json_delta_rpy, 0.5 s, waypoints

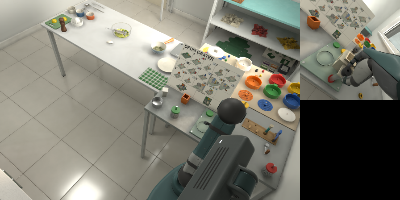R 152 -439 997, 0 0 -100, 17 -98 0, 22, tips 14 19 124, 17 68 126, 6 44 74. Base. Camera -20 417 2150, 41 -47 -78, -69 -72 7

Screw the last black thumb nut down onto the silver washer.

{"arm": {"position": {"x": -0.1, "y": -0.2, "z": 0.1}, "rotation": {"roll": 0.0, "pitch": 0.1, "yaw": -0.1}, "grip": 0.01, "thumb": {"thumb_x": -9.0, "thumb_y": 15.7, "thumb_z": -0.4}, "index": {"index_x": 9.8, "index_y": -15.8, "index_z": -2.4}, "middle": {"middle_x": 0.0, "middle_y": -0.7, "middle_z": -1.4}}}
